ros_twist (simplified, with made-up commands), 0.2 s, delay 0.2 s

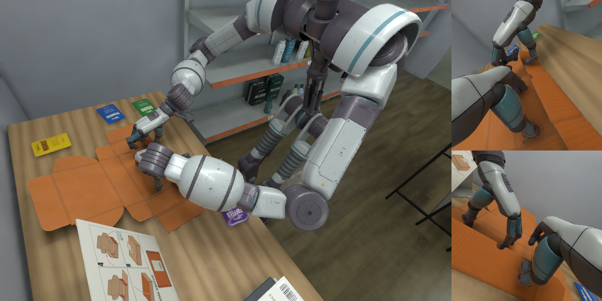R 645 -172 832, 34 3 -94, 94 8 34, 27, tips 25 25 132, 25 92 135, 8 54 93. L 661 -49 802, 1 -1 -100, -9 100 -1, 95, tips 21 0 153, 30 -116 155, 5 -116 154. Base. Camera 804 499 1562, -46 -51 -73, -83 54 14

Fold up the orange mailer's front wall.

right_twist: {linear: {x: -0.139, y: -0.012, z: 0.077}, angular: {x: -0.01, y: 0.17, z: 0.00}}
right_gripper: {position: 0.027}
right_thumb: {thumb_x: 0.000, thumb_y: 0.000, thumb_z: 0.000}
right_index: {index_x: 0.000, index_y: 0.000, index_z: 0.000}
right_middle: {middle_x: 0.000, middle_y: 0.000, middle_z: 0.000}
left_twist: {linear: {x: -0.021, y: 0.041, z: 0.134}, angular: {x: -0.01, y: -0.01, z: 0.24}}
left_gripper: {position: 0.096}
left_thumb: {thumb_x: 0.000, thumb_y: 0.000, thumb_z: 0.000}
left_index: {index_x: 0.000, index_y: 0.000, index_z: 0.000}
left_middle: {middle_x: 0.000, middle_y: 0.000, middle_z: 0.000}
cmd_vel: {linear: {x: 0.000, y: 0.000}, angular: {z: 0.00}}
